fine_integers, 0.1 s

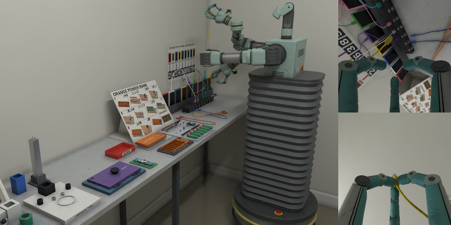R 565 -25 699, 91 1 42, 42 0 -91, 9, tips 0 -6 133, 13 8 133, -14 8 133. L 479 0 238, 73 1 -69, -69 -1 -73, 36, tips 0 26 133, 22 -13 132, -22 -13 132. Base. Camera -487 2041 679, 53 -80 -29, -84 -55 0
56539,-2509,69876,-8861,8744,-13746,911,0,-603,13267,1333,774,13340,-1391,836,13271,47886,16,23774,-17459,17323,-7472,3556,0,2587,13269,2240,-1270,13233,-2241,-1264,13241,0,0,0

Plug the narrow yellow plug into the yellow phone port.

56551,-2497,69878,-8866,8741,-13744,669,0,1083,11759,-1163,-636,10938,914,-540,11071,48137,-1659,23817,-17454,17337,-7494,3574,0,2632,13274,2246,-1282,13226,-2253,-1264,13233,-16,-1,0
